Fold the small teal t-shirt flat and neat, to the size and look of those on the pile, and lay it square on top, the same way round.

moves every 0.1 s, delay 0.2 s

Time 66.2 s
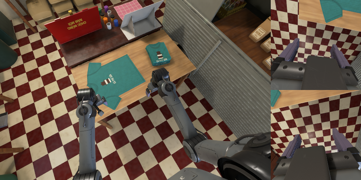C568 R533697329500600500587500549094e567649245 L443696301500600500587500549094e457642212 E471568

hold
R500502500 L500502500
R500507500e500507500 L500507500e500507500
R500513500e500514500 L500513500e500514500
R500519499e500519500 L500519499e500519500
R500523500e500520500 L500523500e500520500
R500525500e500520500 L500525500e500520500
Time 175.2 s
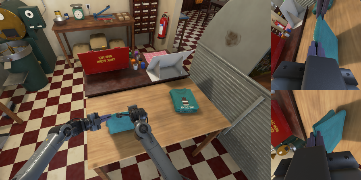C546 R494674369480575563524566429007e547643255 L462672359571539559520569430007e413613246 E484546

R505504484 L505505483
R505504484 L504506483
R505505484 L504505484
R505506485501500500500 L504505486501500500500
R505507487 L504507487
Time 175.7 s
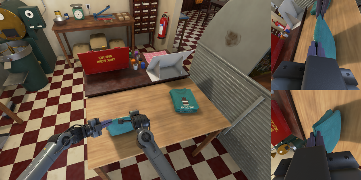C546 R496677361480574564523567429007e551648247 L464675350571538559520569431007e406618238 E484546

R504507488 L504508487
R504507489e509505490 L503508488501500501500
R504508489501501500500 L503509489
R504509488 L504510489
R503509488501500501500 L503510488501500500500
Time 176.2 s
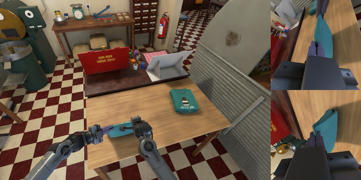C546 R499681354480574564523568430007e555651241 L466679343571538560520570432007e404622232 E484546

R504510489 L503510488
R504510489 L503510489
R503509490501500500500 L503509490
R503509490 L502509490
R504510490 L502511490
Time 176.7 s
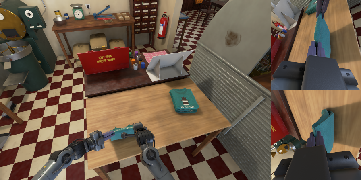C546 R501686347480573565523568431007e558653234 L468684337571537560520571432007e403625227 E484546

R504511490 L503511490501500500500
R503510490 L503510490
R503510490 L503511490
R503510490 L502511491
R504510491501500501500 L503511491
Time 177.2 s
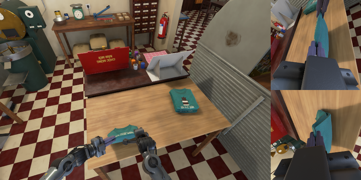C546 R503692341480573566523569431007e560654228 L470690331571537560520571433007e403628223 E484546

R504511491e507501491 L503512490
R503512490 L503512490501500501500
R503511490 L502511491
R503511490 L502511491
R503511491501500500500 L502511491
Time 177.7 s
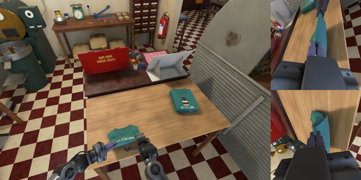C546 R505698336479572566522569431007e563655223 L471697326570537561520572433007e404631220 E484546

R504511491 L503512490
R504511490 L503511491
R503511490 L502511491
R503510491 L502511490501500500500
R504510491 L502511490
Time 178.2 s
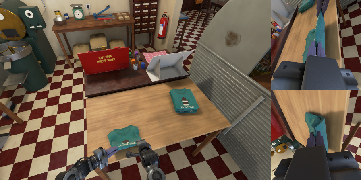C546 R506704331479572567523570432007e565656218 L473703321570537561520572433007e405634217 E484546

R504511490501500500500 L503512491
R503511490 L503512491501500501500
R503511491501501501500 L502512490
R503511491 L501511490
R503511490501500500500e507500494 L502511490
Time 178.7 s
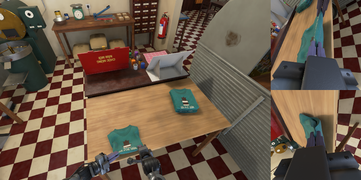C546 R508710325479571567523570433007e567655213 L474709315570536561519573434007e407637214 E484546

R504511490 L503512491501500500500
R504511491501500501500 L503511491
R503510491501500501500 L502511491501500501500
R503509491501500500500 L501510492
R503508493501500500500 L501508494501500500500
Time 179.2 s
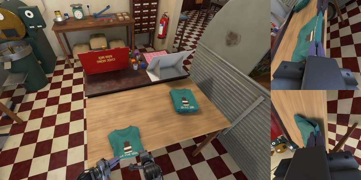C546 R510717320479570568522571433007e569655209 L476716310570536561519574435007e409639212 E484546

R502507495 L501507495
R502505496 L501506496
R501503497 L500504497
R501502499501500500500
hold
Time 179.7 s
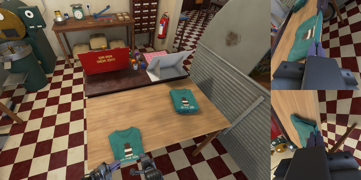C546 R511720317478570569522572434007e570655207 L477720307570535562519574436007e411641211 E484546

L500500500
hold
R500499500
R500499500500500500523 L499500500500500500523
hold
hold
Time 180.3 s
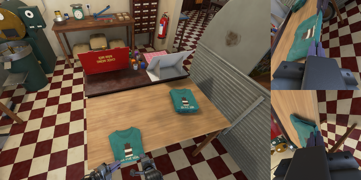C546 R511721316478569569522572434007e570655207 L477720307570535562519574436007e411641211 E484546

hold
hold
hold
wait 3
L500499499
R500499499
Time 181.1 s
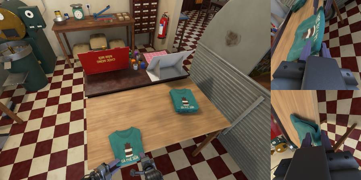C546 R511721316478569569522572435030e570655207 L476720307570535562519574436030e411641211 E484546

R501498498 L498499498
R501496496500500500505 L496498497500500500505
R502494494 L494497495
R502492492500500500510 L493495493500500500510e489495496
R503490492 L492493492
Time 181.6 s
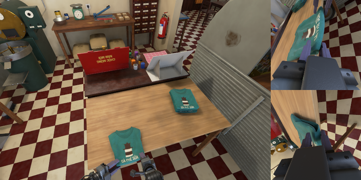C546 R512719315478569569522572435035e571655205 L475719305570535562519574436030e409640209 E484546

R503487492500500500505 L490491493500500500515
R503484491 L490488492
R502482491 L492486492
R501489494 L495491495
hold
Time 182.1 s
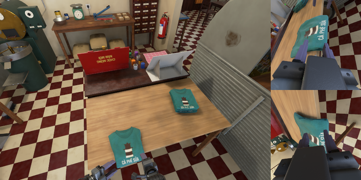C546 R513711310478569569522572435045e574654200 L470713301570536562519574436045e401636204 E484546

hold
hold
hold
hold
R500499500
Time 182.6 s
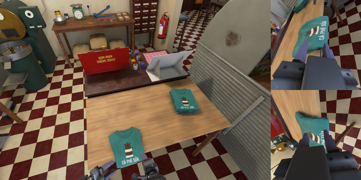C546 R513710310478569569522572435045e574654199 L470713300570536562519574436045e400636204 E484546

hold
hold
E505510
E516531
E527554
E532562
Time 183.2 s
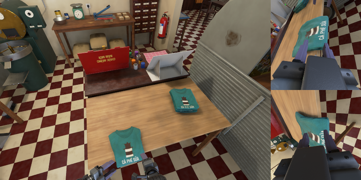C547 R514709310479569569521572434045e574653199 L470712301571535561518574435045e400635205 E485547

E525549
hold
hold
hold
hold
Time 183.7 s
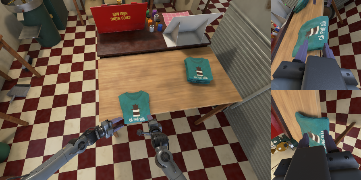C561 R525705312488569571513572432045e569648194 L480708309578535551510574434045e398631223 E492562

hold
hold
R501499501 L499499501499499501500
R501498503499500500500 L498498503497498502500
R502496505498501500500 L496496505495498503500
R503495506498501500500 L495494506494497504500
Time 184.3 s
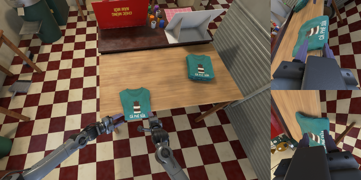C562 R525704312488570571513572432045e569648194 L480707310577538551509573432045e397630223 E492562

R504493508498500500500e503502508 L494493507492496506500
R505492509497500500500e503502510 L494493508490495507500
R506491511497501500500 L493491510489494508500
R506490513496501499500 L492489511487493508500
R506489514496500499500 L491490511486493509500
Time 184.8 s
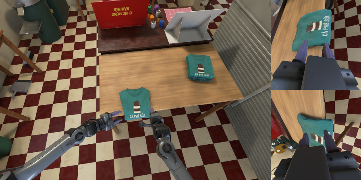C562 R527700317489573568512568428045e569649198 L476703314567555550508562422045e393625226 E492562

R506489514496500500500 L491490512487493509500
R506489514496501500500 L492489511487493509500
R505489514496501499500 L492489510486493509500
R505490514496501499500 L493488511486493509500
R506489515496501500500 L494488512486493509500
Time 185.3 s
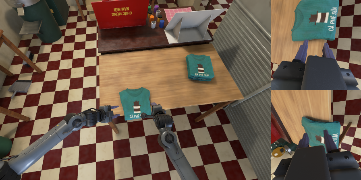C562 R531694325491578562512562423045e568650207 L471697320550577541511541409045e393619235 E492562

R505489515496500500500 L493489511486493509500
R505489515496500500500 L493488511487494509500
R505489515494500499500 L494487512491496508500
R505490515491500498500 L496487512494498508500
R504490515490500498500 L496488512496500507500
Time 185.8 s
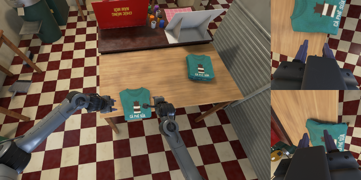C562 R534688333492583555512555417045e565650217 L468690326532591526517522404045e401613250 E492562

R504489515490500499500 L496487513497500507500
R504489515490500499500 L495488513496499507500
R504489515490500499500 L496487513496500507500
R505489516490500498500 L496487513497500508500
R504489516490500498500 L496487513497500508500
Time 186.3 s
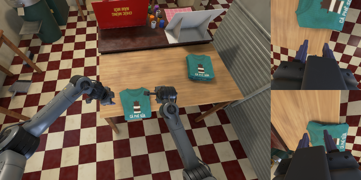C562 R536682341494592538513538408045e561647235 L465683333519596519516517403045e409606261 E492562

R504488517490500499500 L496487513497499507500
R503488517490500499500 L496487514497499507500
R503489515491500499500 L496489512497500506500
R503491513492500499500 L497490510497500506500
R502493511494500499500 L497492508497500505500
